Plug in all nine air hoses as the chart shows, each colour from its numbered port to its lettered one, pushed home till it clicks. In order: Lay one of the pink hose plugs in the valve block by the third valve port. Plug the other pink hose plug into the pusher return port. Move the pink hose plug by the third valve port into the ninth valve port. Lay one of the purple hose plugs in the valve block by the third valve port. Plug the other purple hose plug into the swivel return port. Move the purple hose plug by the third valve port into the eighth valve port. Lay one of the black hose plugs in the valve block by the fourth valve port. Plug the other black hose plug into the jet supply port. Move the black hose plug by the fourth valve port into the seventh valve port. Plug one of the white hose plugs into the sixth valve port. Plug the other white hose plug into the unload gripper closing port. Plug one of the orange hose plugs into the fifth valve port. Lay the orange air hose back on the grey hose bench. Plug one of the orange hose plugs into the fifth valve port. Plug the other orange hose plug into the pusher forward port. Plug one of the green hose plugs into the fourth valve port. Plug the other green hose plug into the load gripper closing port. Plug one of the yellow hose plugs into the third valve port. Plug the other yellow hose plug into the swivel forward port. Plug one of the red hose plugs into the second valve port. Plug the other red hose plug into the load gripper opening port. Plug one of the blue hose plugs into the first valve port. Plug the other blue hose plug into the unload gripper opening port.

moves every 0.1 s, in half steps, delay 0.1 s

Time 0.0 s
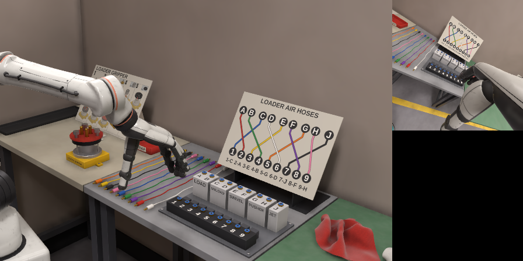C522 R470656552500600500580500560137t521485675i530648677m506649678r482650673l460647646e350588563

hold
B500498503
B499492512
B499483525
B499475537
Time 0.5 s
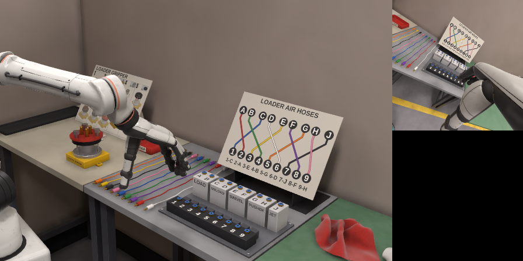C522 R472656554500600499577500563137t521484675i530648677m506649678r482650673l460647646e352588561

R502500498 B499468547
B499461558
B499456565
B499453569
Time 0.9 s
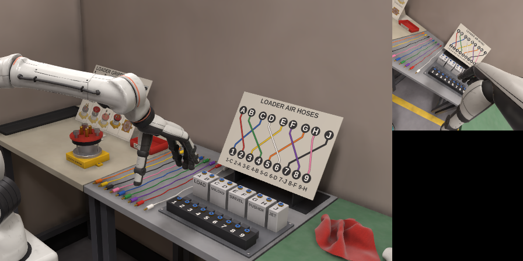C522 R480656563500600499566500575137t521484675i530648677m506649678r482650673l460647646e360588549

B499450575
B499449576
B499450574
B500451573
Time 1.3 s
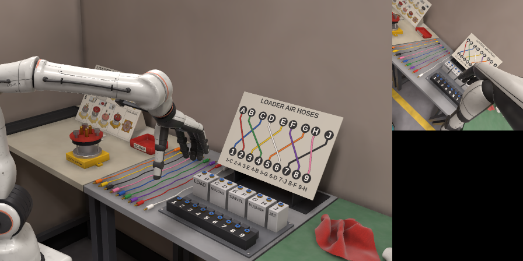C522 R488656576500600499547500588137t521484675i530648677m506649678r482650673l460647646e375588536

B500455568
B499460560
B498465552
B498472542
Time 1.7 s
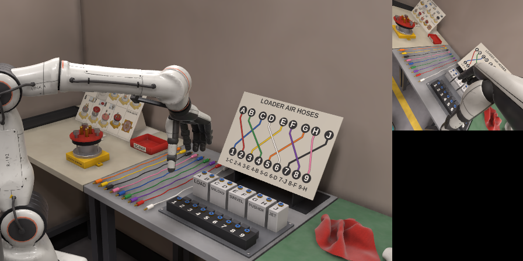C522 R492656589500600499529501596137t521484675i530648677m506649678r482650673l460647646e389588528

B499480530
B500488519
hold
hold
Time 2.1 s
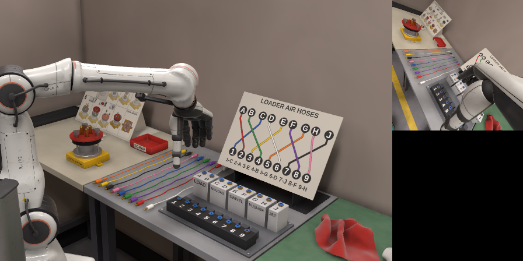C522 R493656593500600499523501597137t521484675i530648677m506649678r482650673l460647646e393588526

hold
hold
hold
Ri499500500m500496500
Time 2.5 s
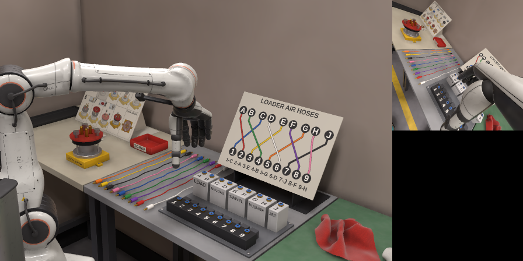C522 R493656593500600499523500597137t521484675i530648677m506649678r482650673l460647646e393588526

Ri497500500m500472496r500482502l500495503
Ri494500500m501433475r500445491l503462510
Ri493500499m502424442r502415454l509421491
Rm503449437r504432429l510418449
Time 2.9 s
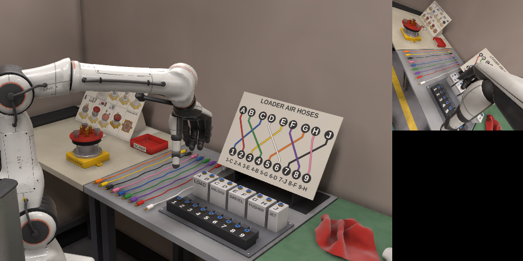C522 R493656593500600499524501597108t521484675i524647677m507579649r483587659l464601655e393588526

Rm502482458r502471440l505453434
Rr501495473l500492456
Rm500500495l500504485
Rt500501500i500501500r501500494l501501493
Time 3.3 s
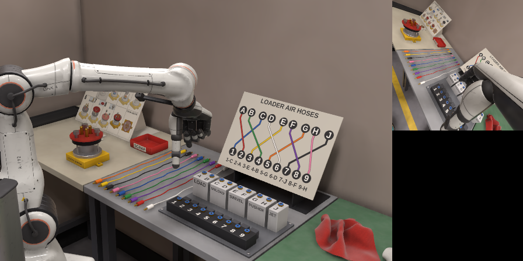C522 R493656593500600500524500597097t521484675i522643678m509562607r485556600l469556589e393588526

R494502506t500506501i500495500m500500499
R486506514t500511501i500490500
R478510522t500515501i500488500
R474512528500498500500t500513501i500489500
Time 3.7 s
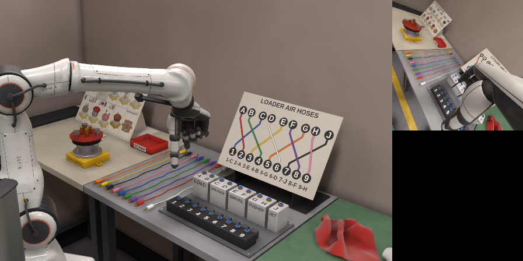C522 R490657596500600499524501597080t522496677i522633678m509562606r486557594l470555585e392588526

R470514530500496502500t500512500i500488500
R468516534500492504500t500512500i500489500
R466518538500488504500t500510500i500489500
R465522540500486504500t499510500i499488494
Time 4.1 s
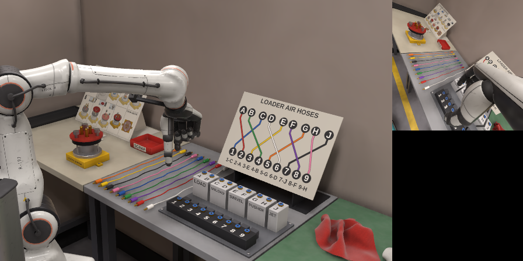C522 R484661604498600498518502598058t522511677i522618678m509562606r486557594l470555584e392588525

R463524542498486506500t500509498i500488488
R463524542498484508500t500509494i501489480
R463524542500482508500t500509489i502490485
R465526540500482508500t501509484i502490492
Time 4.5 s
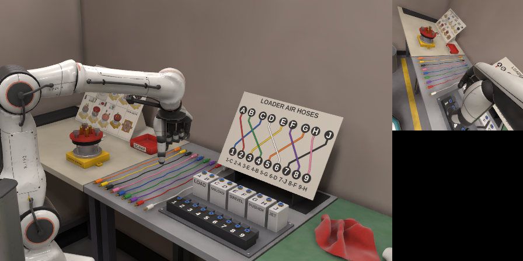C522 R475666613494600496505504600036t522524671i523601658m509562606r486557594l470555584e397588528

R465526540500482508500t500504491i502490498
R466526538500482508500t501506489i501494499
R466526538500480508500t502510494i501495500
R466526538498480510500t502511495i500495500
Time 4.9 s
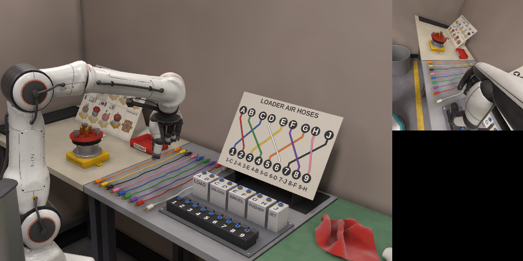C522 R468672622489599493490506599022t523534656i525592656m509562605r486557594l470555584e403588532

R466526538498480510500t501508499
R468526538500480510500
R466528536500480510500
R468526536500480508500t500501500
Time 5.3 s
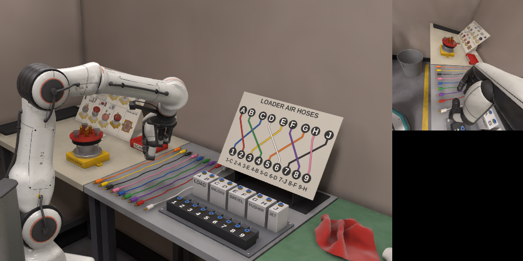C522 R460678630483598489474506596012t524541655i525588657m509562605r486557594l470555584e410590540

R468528536498480508500t500502500
R466528536498480510500t500502500
R466530536500480510500t500500499i500498499
R466530536500480508500t501504498i501495498m500500498r500500497l500501498
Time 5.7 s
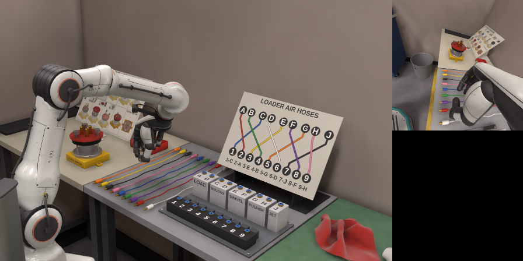C522 R453685638479597484459506591010t524543655i525588657m509562605r486557594l470555584e417593549

R468530536498482508500t500502500i500499500m500501500r500500499l501500500
R468530536498482508500t500504499i500497499m500500499r500500499l500500499
R468530534500482508500t500500501i500502501m500500502r499500501l500500501
R466532534500482508500m500500501l500500501
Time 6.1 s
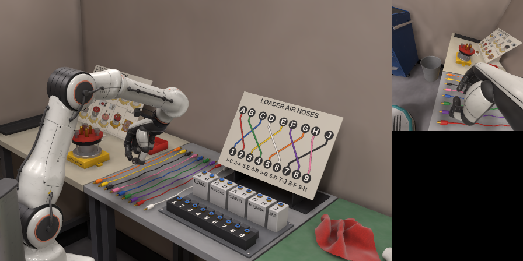C522 R446692646476595479446505584006t524547654i525586656m509561604r486557593l470556584e422597559

R466534536500482508500r500500501
R468538534500484508500
R470540530500486508500
R474542526500488506500
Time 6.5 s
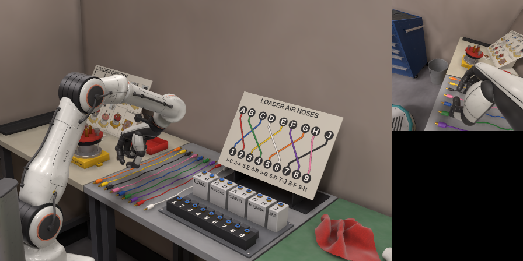C522 R439700654474593475435502576008t524546655i525588657m509562605r486557594l470555585e426604570

R480540520500490504500
R484540516500490504500
R488538512500492504500
R492536506500496502500
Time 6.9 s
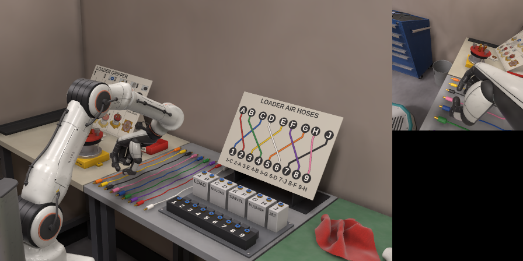C522 R435709658473592472429501570008t524546655i525588657m509562605r486557594l470555585e429610577

R494532502502498502500
R496528502
R498524500
R498520498
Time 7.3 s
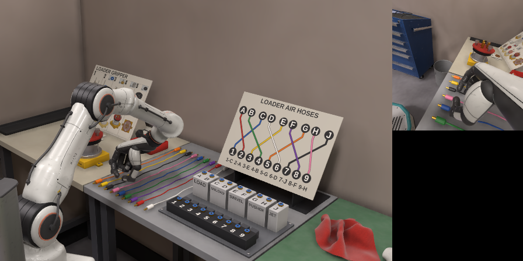C522 R434716659472592472428500570008t524546655i525588657m509562605r486557594l470555585e430613580

R500512498
hold
hold
hold
hold
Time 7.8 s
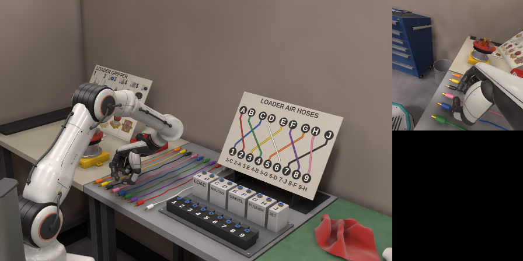C522 R434718659472592472428500570008t524546655i525588657m509562605r486557594l470555585e430613580

hold
R498496498
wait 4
R500504498500500498500
R502508498502500498500
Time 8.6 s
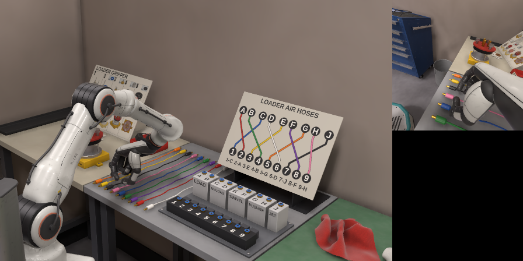C522 R434718659473592472428500570008t524546655i525588657m509562605r486557594l470555585e430613580

R502508496502500498500
R502508496502500498500
R502510498502500498500
R502510498502500498500
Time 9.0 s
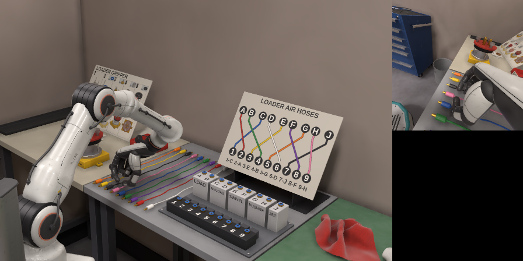C522 R435720659474593473428500570008t524546655i525588657m509562605r486557594l470555585e430613580

R502508498504498496500
R500508498
R498508498
R500510498
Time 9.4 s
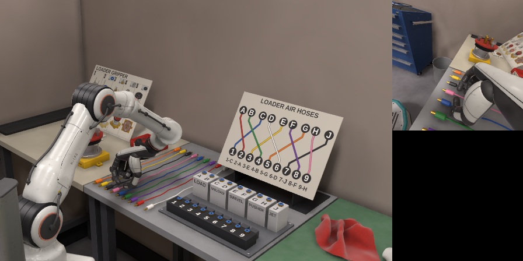C522 R435722659476594474428500569008t524546655i525588657m509562605r486557594l470555585e430613581

R500510498
R500508498
R500508498
R500510498
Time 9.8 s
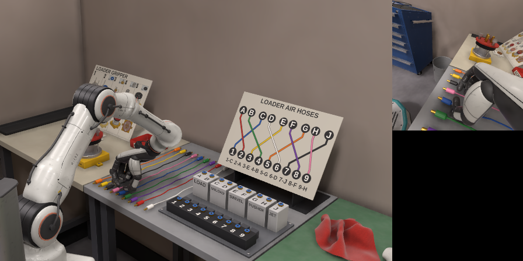C522 R435725659476594474428500569008t524546655i525588657m509562605r486557594l470555585e430614581

R500510498
R500498498i499500500
R498496498
R498498498
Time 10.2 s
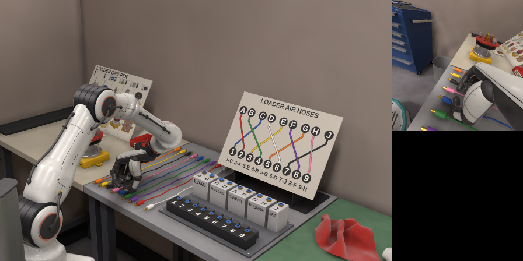C522 R435725659476594475428500569008t525546654i525588656m509562605r486557594l470555585e430614581

Rt499500500
hold
hold
R498498498
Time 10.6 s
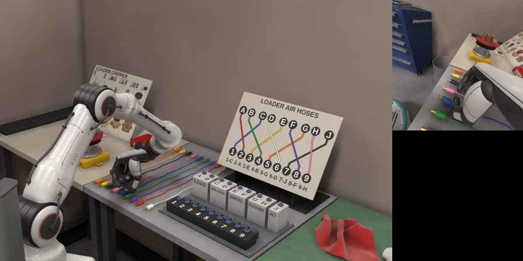C522 R435725659476594475428500569008t525546654i525588656m509562605r486557594l470555585e430614581

R494496494t499500501
R484496482
R476498472
R482500478
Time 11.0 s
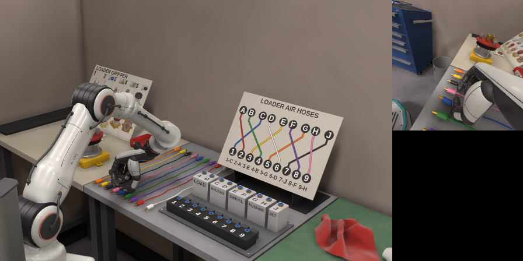C522 R433725657476594475428500569008t523546655i525588656m509562605r486557594l470555585e429611579

hold
R498500498
Rt501500500
hold
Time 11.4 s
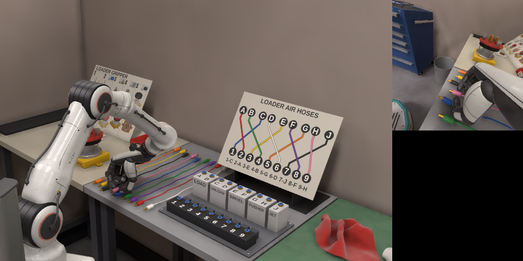C522 R431725655476594475428500569008t524546655i525588656m509562605r486557594l470555585e428611578

hold
hold
Rt500502500i500499500
Rt500505500i500495500
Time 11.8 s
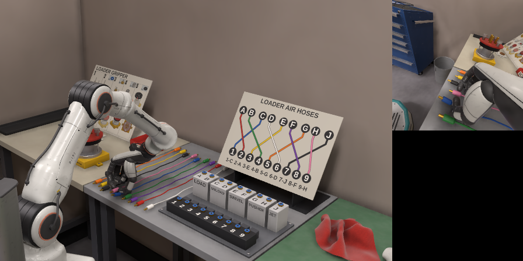C522 R431725655476594475428500569008t524546655i525588656m509562605r486557594l470555585e428611579

Ri501495500
Rt500504500i501495500
Rt500503500i501495500
Ri500495500
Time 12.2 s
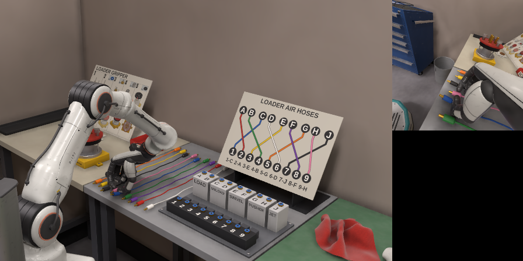C522 R431725655476594475428500569000t525551655i526583657m509562605r486557594l470555585e428611579

Rt500502498i500497498
Rt501513494i502487493m500500497r500501497l500501497
Rt503522488i505479487m500499495r500500496l501500496
Rt503524487i505477486r500500496l501501496
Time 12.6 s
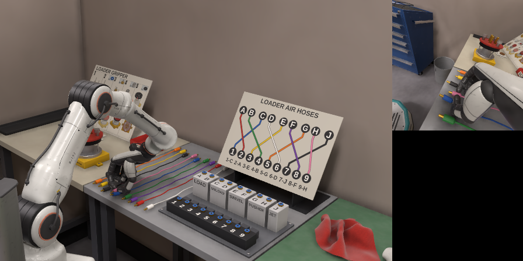C522 R431725655476594475428500569000t525552654i526580656m509562603r486558592l470556583e428611578

Rm500500495r500500496l501501496
R500498498t503522488i505479487m500500495r500500496
Rt502521489i504480488m500500496r500500496l501501497
Rt502518491i504483490m500500496r499501496l500501497
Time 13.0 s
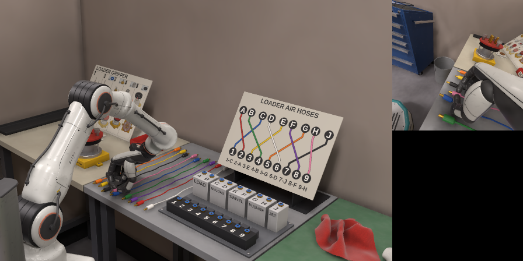C522 R431725655476594475428500569000t525553654i526579656m509561597r486557587l470557578e428611578

R498496498t501514493i502487493m500500496r499501496l500501497
R498474494t501512494i502488494m500500496r500501496l500501497
R496448488500502498500m500501496r500501496l500501497
R492430470502506492500
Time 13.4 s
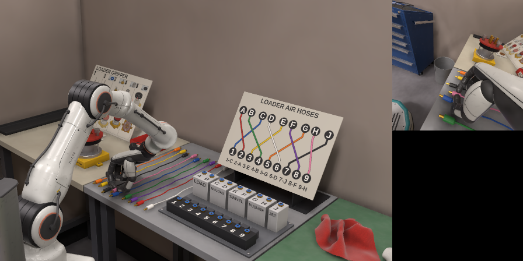C522 R431721654476594475428500569000t525553655i526579657m509561592r486558582l470559574e426608576

R485426452502512484500t502515493i503486493m500502498r499502498
R483432440502516478500t502518491i504483490m500502499
R479440434502516474500t502521489i504481488r499502499
R479452432502516474500t503523487i505478486
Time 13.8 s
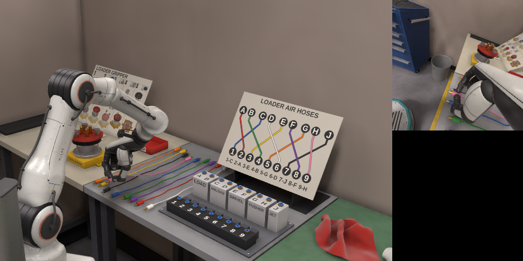C522 R429706644486597479436508576000t525553655i526579657m509564589r486560580l469559573e413594555

R479458432500518472500t503526485i505476484
R477462430502520470500
R481464428502520470500
R487464426502520468500
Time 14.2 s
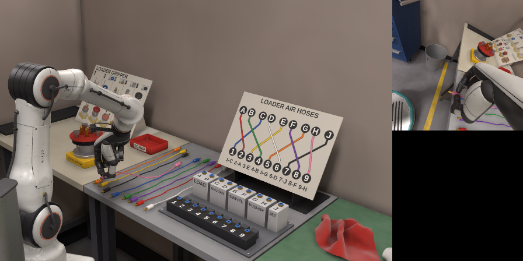C522 R425698629505598481451519585000t525553655i526579657m509564589r485560580l469559573e397588528

R499468430502520466500
R509470434500522466500
R525474440500522466500
R541478449502522464500
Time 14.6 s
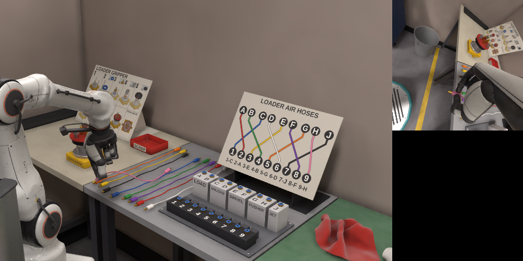C522 R426691614525595481472526592000t525553655i527579657m509564589r485560580l469559573e388592504

R554484461502524464500
R562488471500524464500
R566494481500522464500
R568496489502522464500
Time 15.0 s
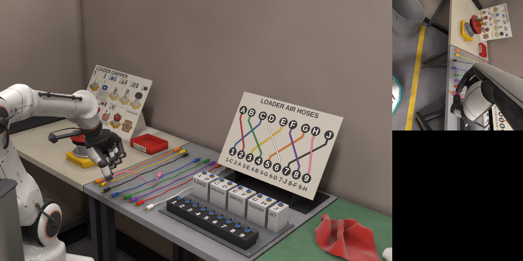C522 R439688606545586476496528596000t525553655i527579657m509564589r485560580l469559573e387595495

R568498495502522464500
R568500497500522464500
R570504499500520464500
R572504501502520464500
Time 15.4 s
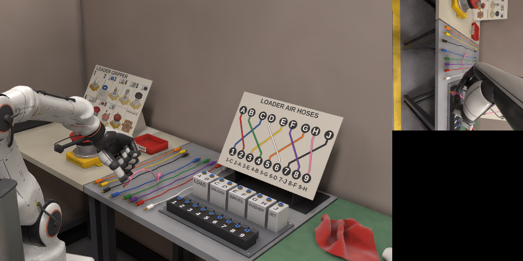C522 R455687604560574468519525595000t525553655i527579657m509564589r485560580l469559573e390593500

R578506501502522464500
R582506503502522462500
R586508505502520462500
R592512507502520464500
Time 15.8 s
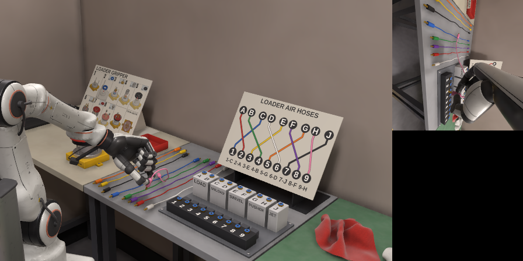C522 R472688603570558459540516590000t525553655i527579657m509564589r485560580l469559572e394589516

R598518509502520466500
R600522513502518468500
R590526515502512474500
R578530515500506482500
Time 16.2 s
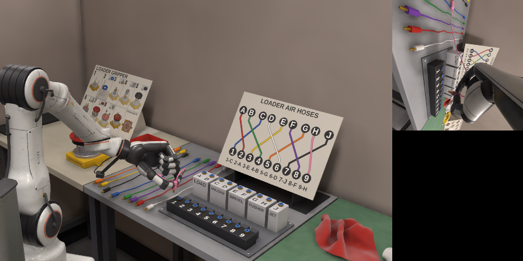C522 R493691605574544448556504583000t525553655i527579657m509564589r485560580l469559572e402589540

R560534511
R538534506
R520524502
R508510500
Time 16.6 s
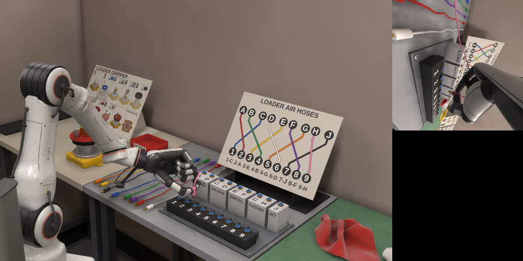C522 R505698607575540447558501582000t525553655i527579657m509564589r485560580l469559573e408592550

Rt503525485
Rt503521488i504479487m500500499r500501499l500501499
Rt502517491i503483490m500501497r500502497l500501498
Rt501513493i502487493
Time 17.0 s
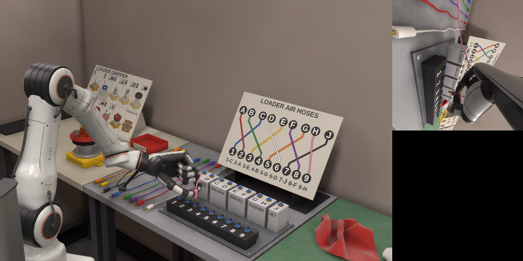C522 R505698607575539447557501582000t525553655i526579657m509564588r485561579l468560572e408592551

Rt501512494i502488494m500500499r500501499
R502498498m500500501r500500501l501500501
hold
hold
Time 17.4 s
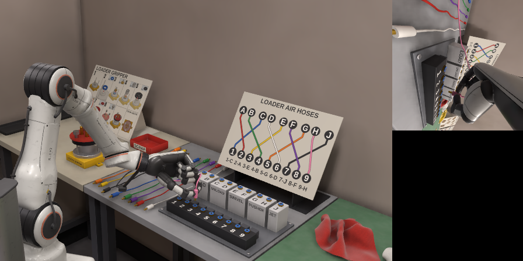C522 R505698607575539447557501582000t525553655i526579657m509565587r486562578l468560571e408592551

R500500500m500499501l501499501
hold
R500504500
R500508502
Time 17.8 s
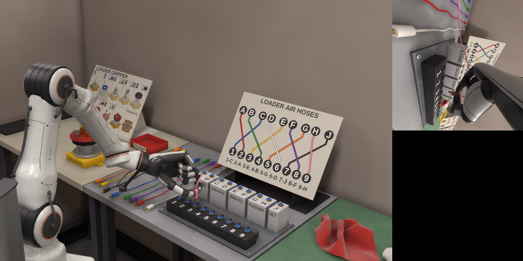C522 R505699607575539447557501582000t525553655i526579657m509564588r486562579l469560572e409592551

R500510504
R500508502
R500508502
R500510502
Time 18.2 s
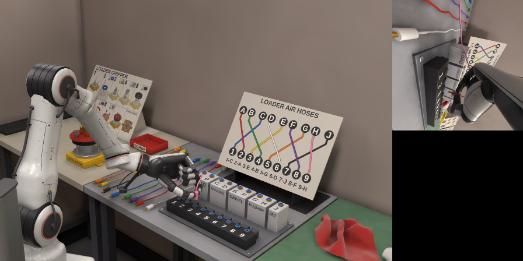C522 R506701608575539447557501582000t525553655i526579657m509564588r486562579l469559572e410593553

R498510504
R498510504
R500510502
R500510500
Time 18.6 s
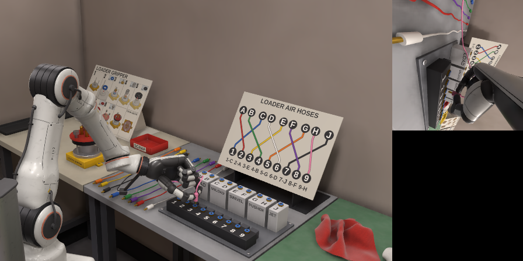C522 R505703609575539447557501582000t525553655i526579657m509564588r486562579l469559572e411594556

R500510498
R500508498
R502508496t503515492i503486492m500500501
Rt503517491i503483490
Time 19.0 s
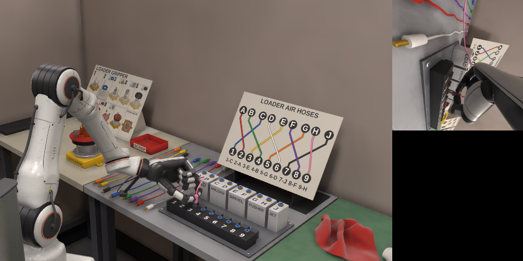C522 R505705609575539447557501582000t524553655i526579657m509564588r486562579l469559572e411594557

R500504498t504520489i504481488
Rt504522488i505479487
Rt505526485i506476484
R502508498502500500500
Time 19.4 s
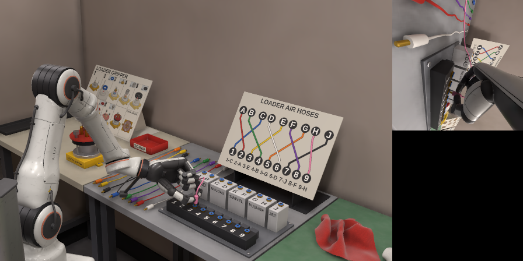C522 R506705609575539447557501582000t524553655i526579657m509564589r486562579l469559572e411594557

R502512496502500502500
hold
hold
hold
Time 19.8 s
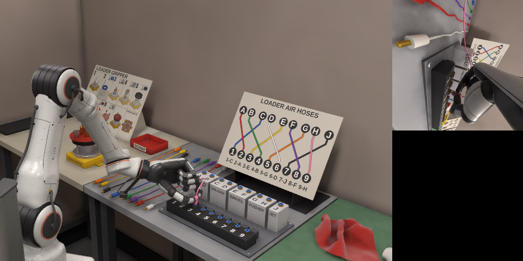C522 R506706609575541448557500582000t524553655i526579657m509564589r486562579l469559572e411594557

hold
hold
hold
R502510496
R502514496
